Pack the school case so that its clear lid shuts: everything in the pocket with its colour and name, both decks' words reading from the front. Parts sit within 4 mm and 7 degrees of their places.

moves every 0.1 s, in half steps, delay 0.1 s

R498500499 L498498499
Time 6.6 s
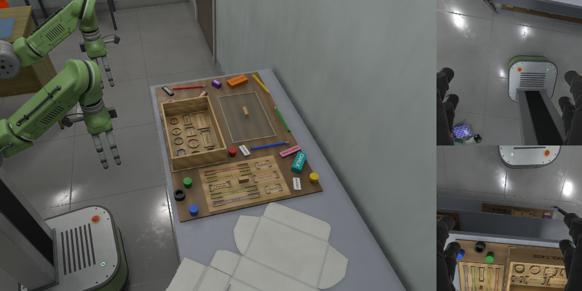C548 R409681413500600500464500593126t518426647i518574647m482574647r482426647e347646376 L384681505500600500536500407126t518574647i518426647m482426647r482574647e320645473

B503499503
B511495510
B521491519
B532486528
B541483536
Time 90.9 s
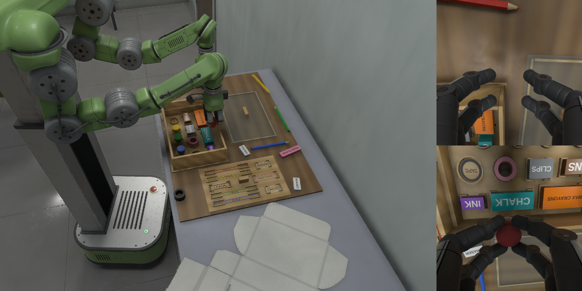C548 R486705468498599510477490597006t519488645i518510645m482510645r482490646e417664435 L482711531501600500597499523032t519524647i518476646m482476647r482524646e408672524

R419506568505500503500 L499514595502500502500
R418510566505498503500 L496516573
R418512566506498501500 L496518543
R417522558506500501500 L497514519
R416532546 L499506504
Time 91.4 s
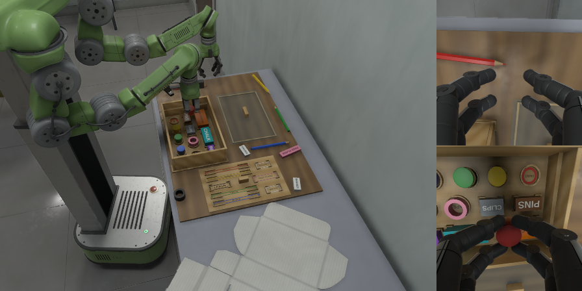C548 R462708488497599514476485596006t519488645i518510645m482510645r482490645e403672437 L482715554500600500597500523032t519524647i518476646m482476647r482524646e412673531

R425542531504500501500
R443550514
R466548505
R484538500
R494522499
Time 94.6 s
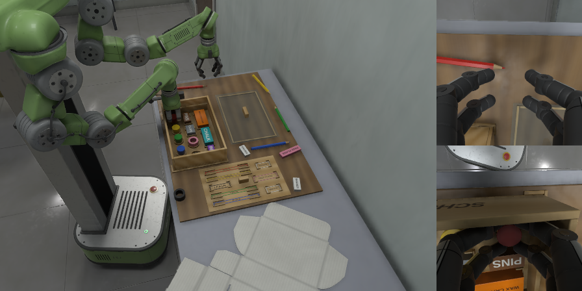C548 R447727494498599516476484596009t518487646i518513646m482512646r482488646e394684432 L482716554500600500597500523035t519526647i518474647m482474647r482526646e412673530

Rt500496500i500503500m500504500r500496500
Rt500494500i500507500m500506500r500492500
Ri500505500
Ri500504500
Rm500502501r500498500
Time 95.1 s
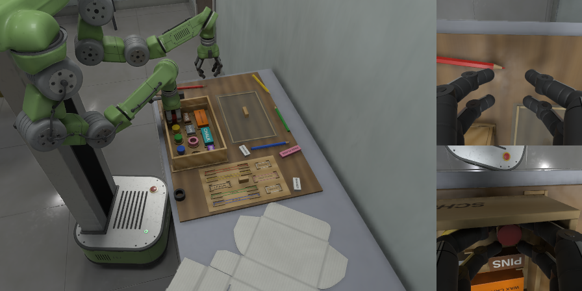C548 R447727494498599516476484596022t518480646i518519647m482518646r482481646e394684432 L482716554500600500597500523036t519526647i518474647m482474647r482526646e412673530

R500492500
R500480500
R508462499
R520444499
R542434500 L498492498
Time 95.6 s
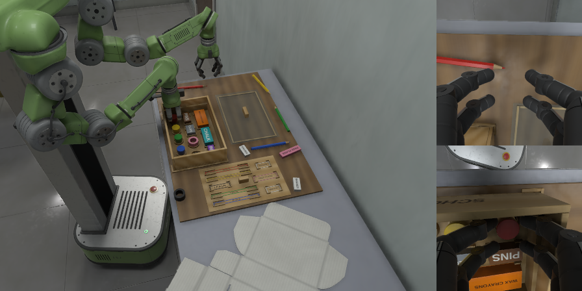C548 R448723494498599516476484596025t518480646i518520647m482520647r482479646e395682433 L482716554500600500597500523036t519526647i518474647m482474647r482526646e412673530

R570436494498500498500 L499484496
R583448474 L500480482
R579462447498502500500 L498482458
R568472422498502500500 L497486432
R558478407498500498500 L495490408e493510477
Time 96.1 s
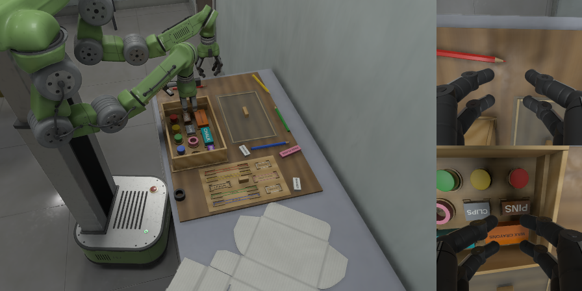C548 R467708487498599515476485596025t518480646i518520647m482520647r482479646e408671437 L483712548500600501597500523036t519526647i518474647m482474647r482526646e411671528

R547484401496500499500e515492478 L496492396
R540490397496500499500e513496476 L495494392498500500500
R536494396496500499500e511496474 L493496392
R530496393496500499500e506494473 L489496394
R523498392496500499500e504496473 L483500395
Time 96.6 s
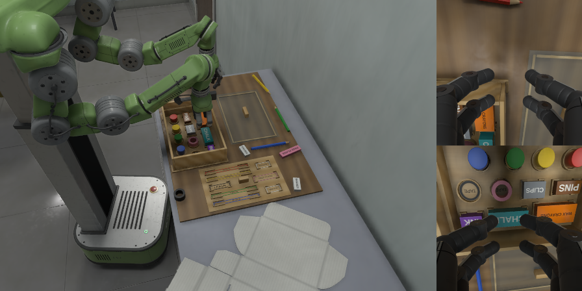C548 R479704462499599513476487596025t518480646i518520647m482520647r482479646e411669432 L482711523500600501597500523036t519526647i518474647m482474647r482526646e409673522

R519498390496500499500e504496473 L479498396
R513498389496500499500e502494473 L477498394
R507498390494500501500e504498473 L479498396e502500488
R501500389494500501500 L479500396e506498473
R497500389 L479498396e512498470
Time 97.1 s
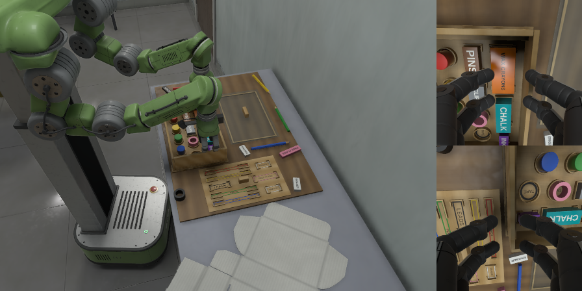C548 R484704432499599510476490597025t518479646i518520647m482520647r482479646e412667424 L477711495500600501597500523036t519526647i518474647m482474647r482526646e408674516

R489500390496500499500e498500472 L479498396e514494468
R483498391494500499500 L477498396e513492464
R477498392 L477498396e517494461
R469498393494502499500e494502475 L480498398e516488457
R463500396e492508475 L480500398e516484453
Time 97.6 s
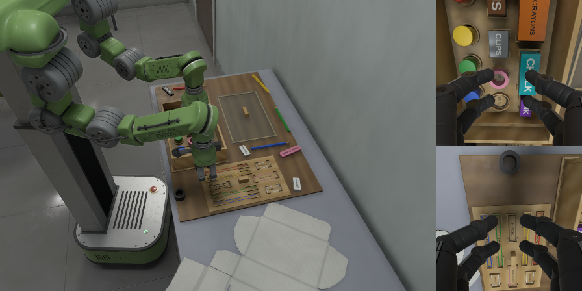C548 R481704402499600507476493597025t518479646i518520647m482520647r482479646e411666417 L472711466500600501597500523036t519526647i518474647m482474647r482526646e411672507

R460498399496500501500e492504475 L477500396e517486449
R454498401496500501500 L477502396
R446500404496500501500 L480504398
R441498407494500501500 L480504398
R437498410e487504478 L480506398e511498464
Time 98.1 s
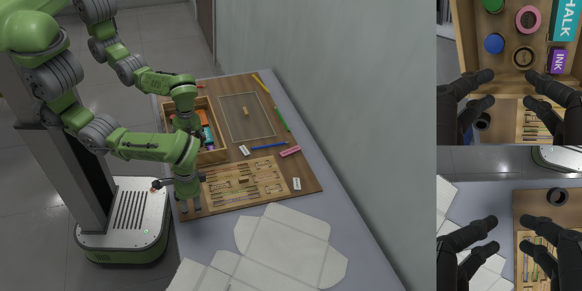C548 R470704374500600505477495597025t518479646i518520647m482520647r482479646e407667410 L466711438500600501597500523036t519526647i518474647m482474647r482526646e416669492

R432498415496500501500 L480510400
R426498417496500501500 L482514400
R423496422496500501500 L483518407
R419498426 L485528423
R419498437496500501500 L489530447
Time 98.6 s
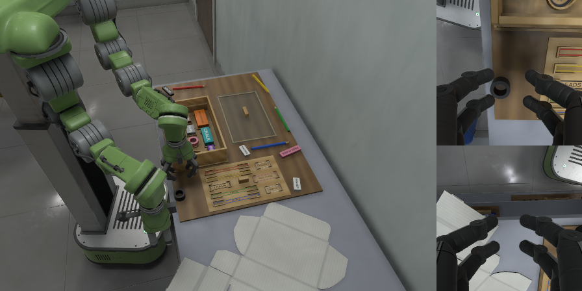C548 R451704350500600502476498597025t518479646i518520647m482520647r482479646e402667404 L461715410500600501597500523036t519526647i518474647m482474647r482526646e420666473

R422498448 L494526473
R438498462 L499518492
R458496476e495496493 Le502512498
R476498487
hold
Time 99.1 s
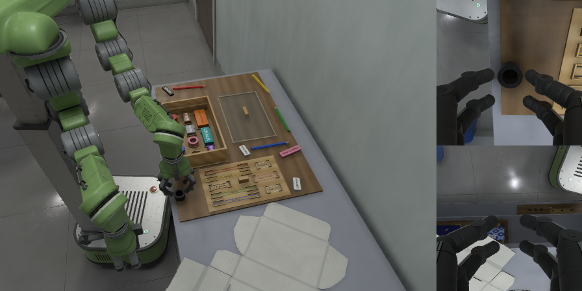C548 R433704336500600500476500597025t518479646i518520647m482520647r482479646e398666401 L459721402500600500597500523036t519526647i518474647m482474647r482526646e420667468

hold
Re503522495
hold
hold
Re501516496
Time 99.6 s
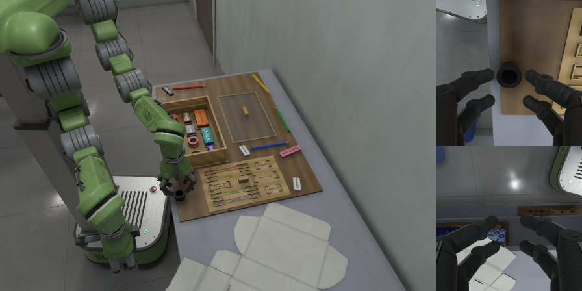C548 R432704336500600500476500597025t518479646i518520647m482520647r482479646e398666400 L459721402500600500597500523036t519526647i518474647m482474647r482526646e420668468

Re501516496
Re501516496
R499496504 L499500504
Re502516498
L499498504
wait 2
L498512502
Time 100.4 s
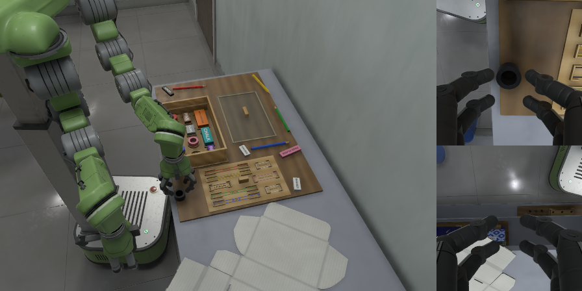C548 R432704336500600500476500597025t518479646i518520647m482520647r482479646e398667400 L460721402500600500597500523036t519526647i518474647m482474647r482526646e420668468

L496526501
L496532501
L498530500
L498524502
L498516502500498498500
